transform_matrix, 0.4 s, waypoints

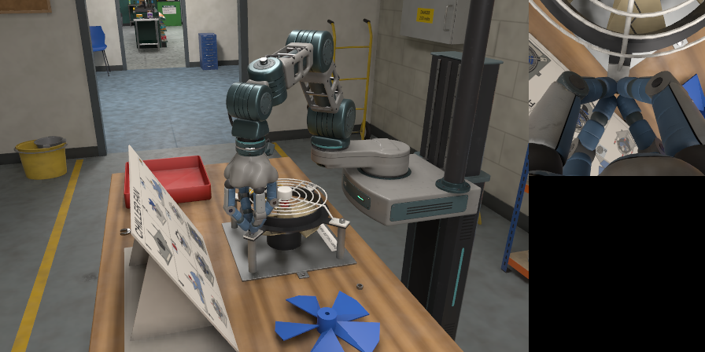R 533 301 128, 0 0 -100, -12 99 0, 6, tips 0 -13 158, 13 0 158, 0 13 158, -13 0 158. Base. Camera 723 1159 597, -23 -90 -38, -97 25 -1
matrix: -0.992 -0.124 0.004 0.533 -0.124 0.992 -0.001 0.301 -0.004 -0.002 -1.000 0.128; gripper: 0.006; thumb: 0.000 -0.013 0.158; index: 0.013 0.000 0.158; middle: 0.000 0.013 0.158; ring: -0.013 0.000 0.158
base: 0.000 0.000 0.000

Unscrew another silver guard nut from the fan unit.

matrix: -0.705 0.709 0.000 0.534 0.709 0.705 0.003 0.301 0.002 0.002 -1.000 0.128; gripper: 0.005; thumb: 0.000 -0.012 0.157; index: 0.013 0.000 0.157; middle: 0.000 0.012 0.157; ring: -0.012 0.000 0.157
